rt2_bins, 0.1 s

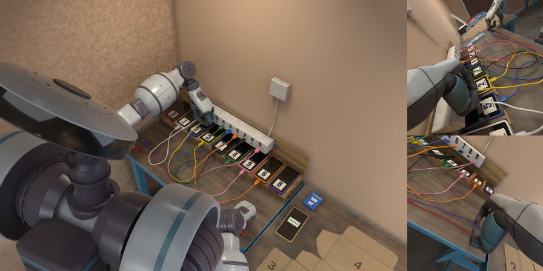R 408 -218 28, 5 -2 -100, 95 -30 5, 5, tips 24 40 133, 26 76 135, 9 54 93. L 783 109 98, -2 -2 -100, 25 97 -2, 0, tips 24 -47 132, 28 -66 135, 9 -55 86. Base. Camera -217 -361 1177, 62 29 -72, 41 -91 -1

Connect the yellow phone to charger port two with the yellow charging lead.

0 128 128 128 128 128 128 245 128 128 128 128 128 128 128 128 128 129 128 128 128 128 128 254 128 128 128 128 128 128 128 128 128 128 128 128
